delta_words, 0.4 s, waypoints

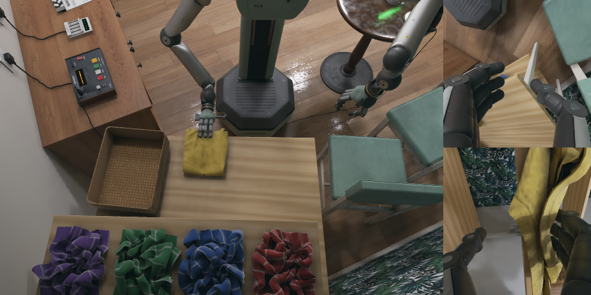R -104 1300 569, -2 -1 -100, 0 -100 1, 86, tips 0 -53 145, 23 51 147, 0 51 147, -23 51 146. L 480 1107 614, -25 97 6, 72 23 -65, 36, tips 0 28 145, 23 -26 146, 0 -26 147, -23 -26 146. Base. Camera 2008, -2 93 38, 100 3 0

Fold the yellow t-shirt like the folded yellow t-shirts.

R up 7 away 9 tipaway 0 close 10t500505500i500494500m500494500r500494500 L right 0 open 1t500501500i500500500m500500500r500500500 B500500500
